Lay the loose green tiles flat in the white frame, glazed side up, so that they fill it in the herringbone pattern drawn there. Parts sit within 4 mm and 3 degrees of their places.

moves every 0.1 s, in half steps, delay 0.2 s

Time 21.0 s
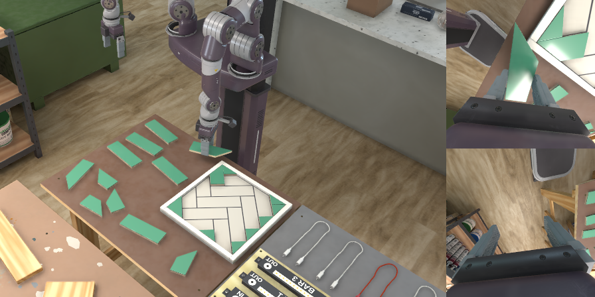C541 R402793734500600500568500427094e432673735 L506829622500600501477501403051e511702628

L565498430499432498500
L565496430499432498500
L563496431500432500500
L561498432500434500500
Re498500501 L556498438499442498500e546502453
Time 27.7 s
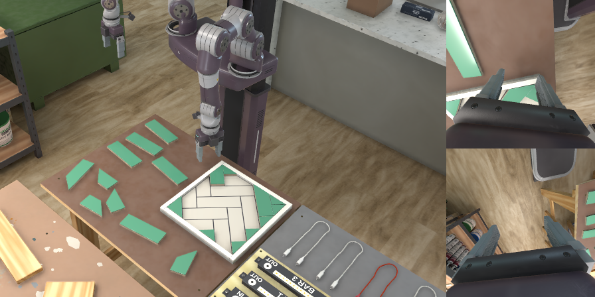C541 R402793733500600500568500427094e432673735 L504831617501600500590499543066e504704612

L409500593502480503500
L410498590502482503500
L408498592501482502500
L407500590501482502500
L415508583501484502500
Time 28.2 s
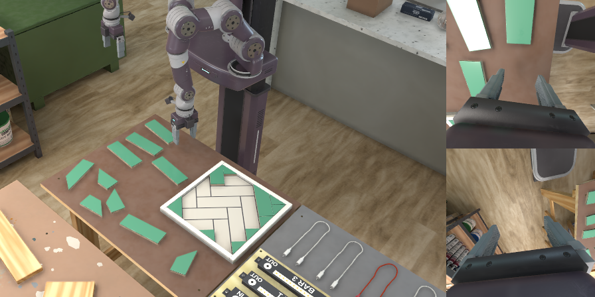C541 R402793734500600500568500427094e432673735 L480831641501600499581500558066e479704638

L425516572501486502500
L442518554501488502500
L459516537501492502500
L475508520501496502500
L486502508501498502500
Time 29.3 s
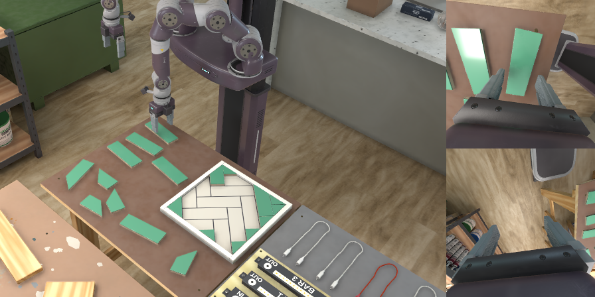C541 R402793734500600500568500427094e432673735 L459835661501600500572500570066e467709662

hold
hold
L505500497
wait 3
L504498500
hold
hold
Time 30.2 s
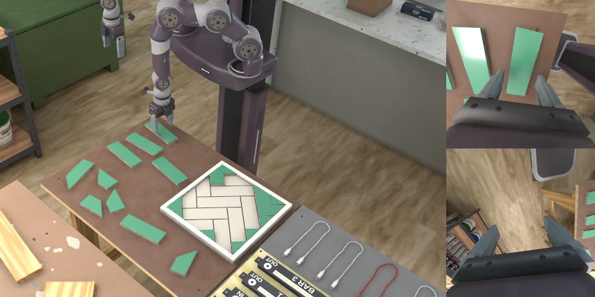C541 R402793734500600500568500427094e432673735 L459835661500600500572500570066e467709662

hold
L505510497
L506520494500502500500
Re498500501 L507526496e507528496
Re497500502 L505524497e511526498
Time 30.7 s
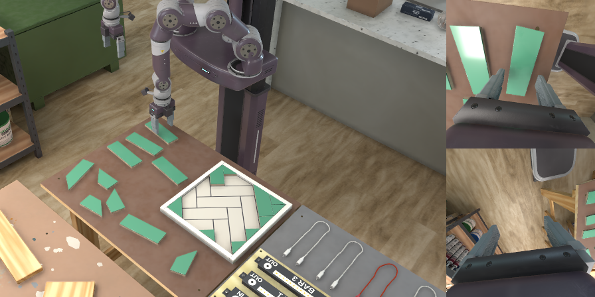C541 R402793734500600500568500427094e432673735 L459837660501600500572500569066e467709661

L506518499
L503510498
L502504499
L500500500500502500500
hold
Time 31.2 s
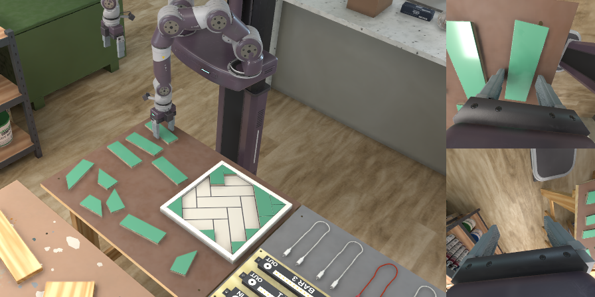C541 R402793734500600500568500427094e432672735 L460842660501600500572500569066e468715661

L503498501500500500481
hold
hold
hold
L504498500501500502494
hold
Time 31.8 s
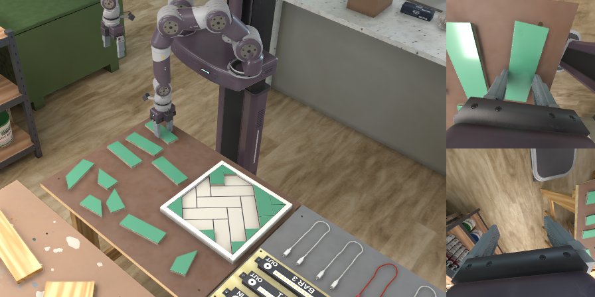C541 R402793734500600500568500427094e432672735 L460842660501600500573499569051e468715661

hold
hold
hold
hold
L498498501
hold
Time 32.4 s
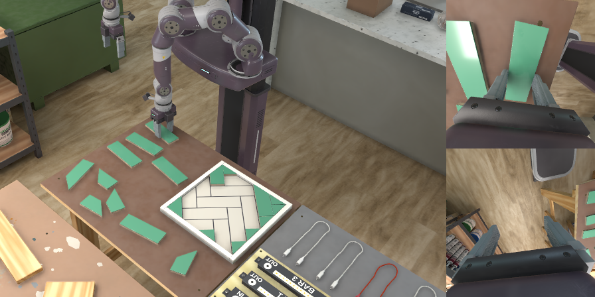C541 R402793734500600500568500427094e432672735 L460842660501600500573499569051e469715661

L497498499
hold
hold
hold
Re500500500 L500486500e491488501
L502474499e494476499
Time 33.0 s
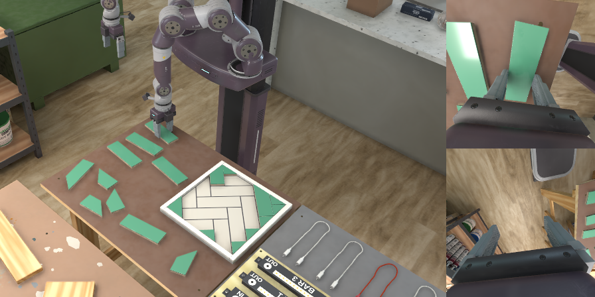C541 R402793734500600500568500427094e432672735 L460842660501600500573499569051e469715661

L513460487500502500500
L524452471500506500500
L541450449500510500500
L559456431500512500500e546458441
Re506504501 L571474414500514500500e562476429
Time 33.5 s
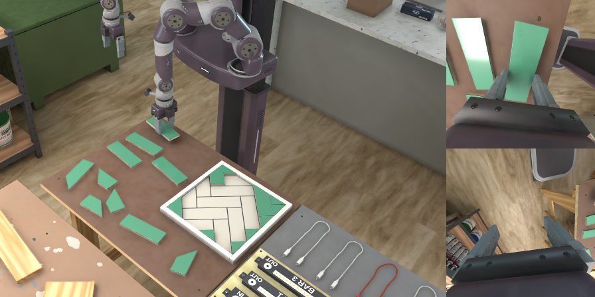C541 R402793734500600500568500427094e431672735 L462833656500600500575500566051e471708658

L582490405500516500500
L586498400500518500500
L585500398500518500500
L583500398500518500500
L581496394499518498500
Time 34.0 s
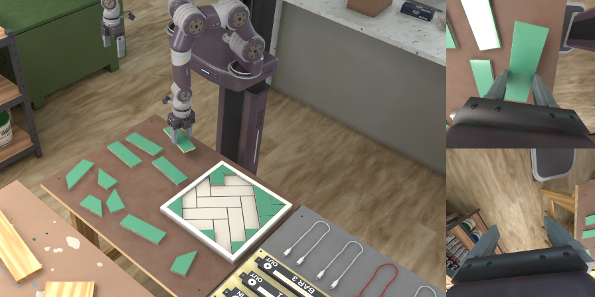C541 R402793734500600500568500427094e432673735 L481829632500600500584500555051e485702638

L581494394499518498500
L581494394499518498500
L581496394497518499500
L581496394497518499500
L581496394499518498500
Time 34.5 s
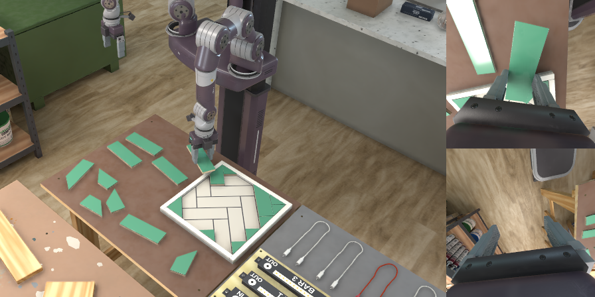C541 R402793734500600500568500427094e432673735 L502829606499600501592500540051e504702613

L582496396499518498500
Re500500500 L581496394500518500500e592546558
L578494391503518501500
L587494390505522504500
L598492388502526508500
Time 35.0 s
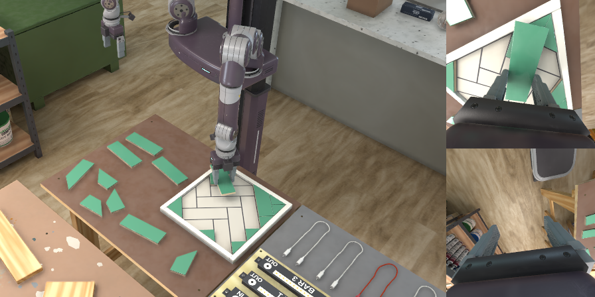C541 R402793733500600500568500427094e431672735 L521831580503600499596498527051e522704597

L588510399500522507500
L567522419498514501500
L543522443499510498500
L526514465499506498500
L514506484
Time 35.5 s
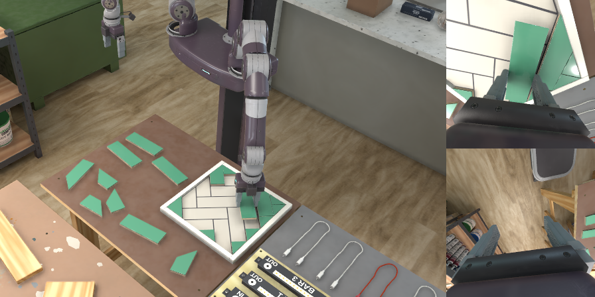C541 R403793733500600500568500427094e432673735 L541833556499600501599501510051e539719599

L507500496497502499500
hold
L501496502
hold
hold
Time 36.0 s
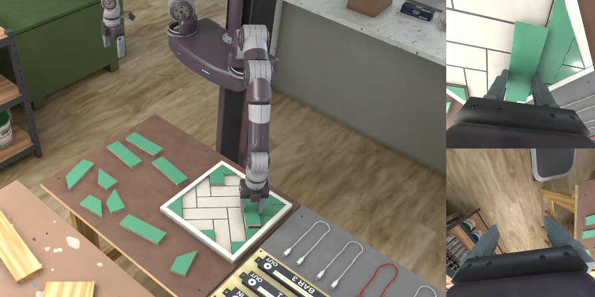C541 R402793733500600500568500427094e432673735 L544834552499600500600501508051e541724597

hold
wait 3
L500496504
hold
hold
hold
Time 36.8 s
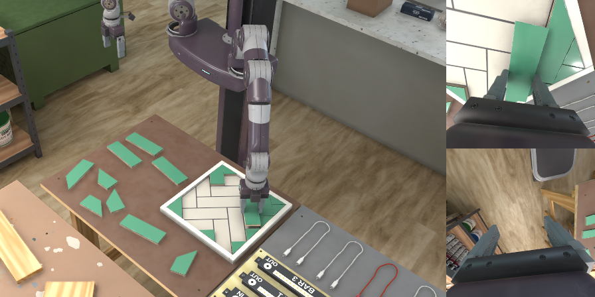C541 R402793733500600500568500427094e432673735 L544834552499600500600501508051e541723597

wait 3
L499500503
L501504502
L501506502
L501506502
L501506502
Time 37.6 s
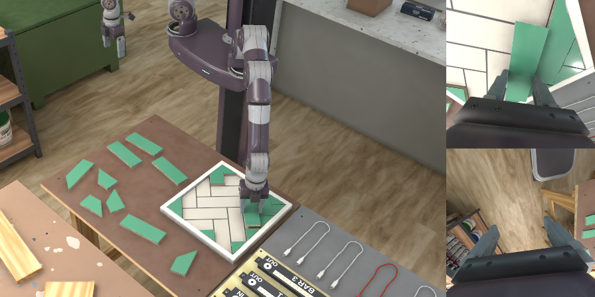C541 R402793733500600500568500427094e432673735 L544835553499600501600501508051e541724597

L501506502
L501504502
L503502501
L504500500
L503500501
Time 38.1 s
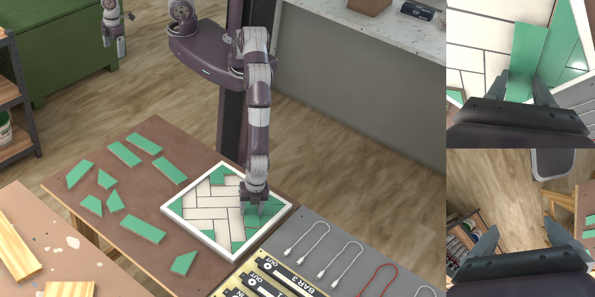C541 R402793733500600500568500427094e432673735 L544837552499600500600501508051e541726596

hold
L501498502
L501496502
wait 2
L501498502500500500510
L501498502500500500504
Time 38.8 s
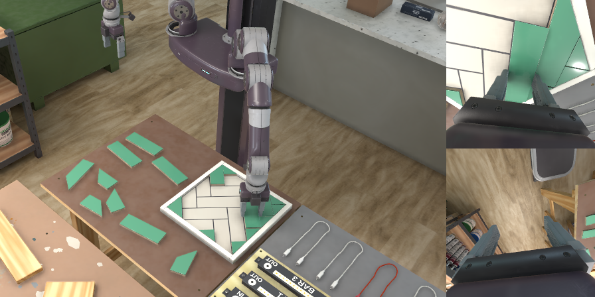C541 R402793733500600500568500427094e432673735 L544838552499600500600501508051e542727596

hold
hold
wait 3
L499486503
L499474506500498500511
L488466515500496500500
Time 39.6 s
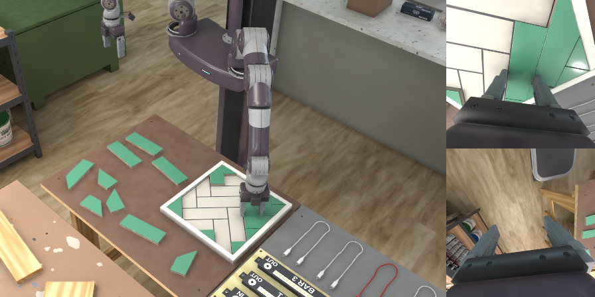C541 R402793733500600500568500427094e432673735 L545838552499600500600501508055e542727596

L474466526500494500500
L453476543500490500500
L437490558500486500500
L420498573500480500500
L411498581502478499500
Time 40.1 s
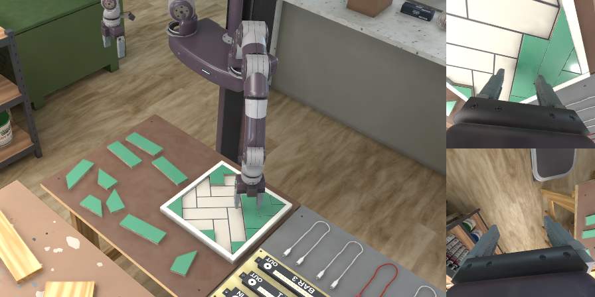C541 R402793733500600500568500427094e432673735 L539831557499600500599501513066e538718599

L406498584502478499500
L405498586501478502500
L405498586501476502500
L407500585501476502500
L405500586501478502500
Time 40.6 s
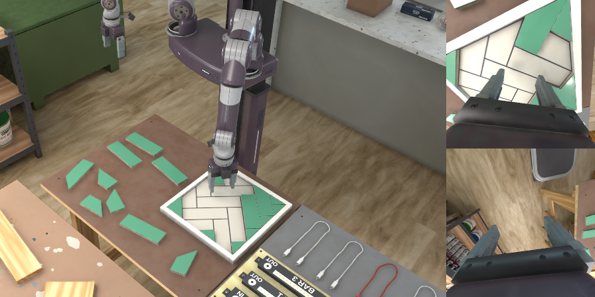C541 R402793733500600500568500427094e432673735 L516831577501600500595499531066e522711607

L405500586501478502500
L405498586501478502500
L404498585502478503500
L404500585502476503500
L404500585501476502500
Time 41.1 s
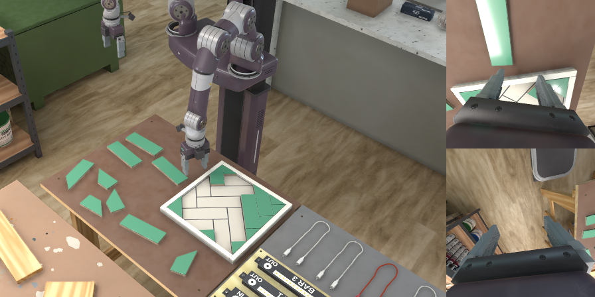C541 R402793733500600500568500427094e432673735 L491831599501600500586499550066e503708618

L405498586501478502500
L405498586501478502500
L405500586501478502500
L406502584501478502500
L417508575504480502500
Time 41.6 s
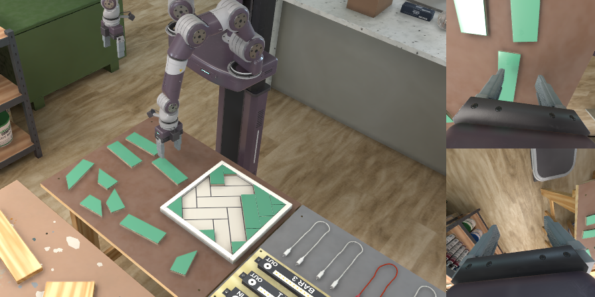C541 R402793734500600500568500427094e432673735 L466831621501600499574499567066e486708635

L429516565504482502500
L448518546501488502500
L467514530501492502500
L484508517
L494502506
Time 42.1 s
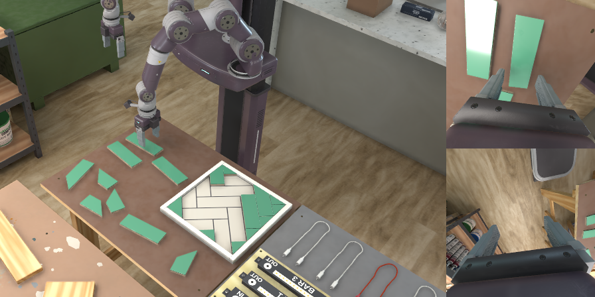C541 R402793734500600500568500427094e432673735 L446834639502600500562499579066e474714648

hold
hold
hold
hold
hold
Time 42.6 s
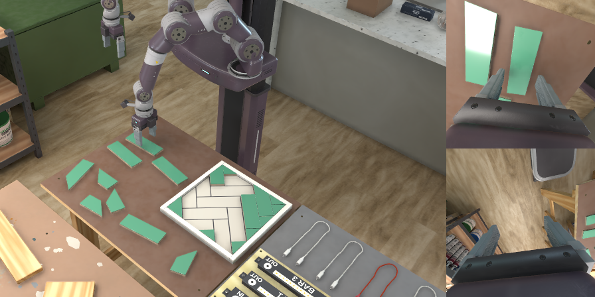C541 R402793734500600500568500427094e432673735 L444835641501600501561499580066e473715649

L503500498
hold
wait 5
L504508500500498500500
L506520499
L505526497
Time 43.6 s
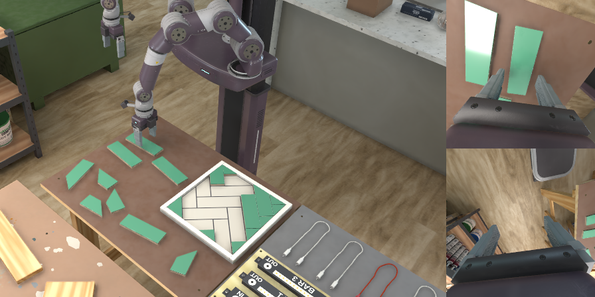C541 R402793734500600500568500427094e432673735 L444835640501600501560499580066e473715649

L503526498
L502518499
L503510501
L503504501
hold
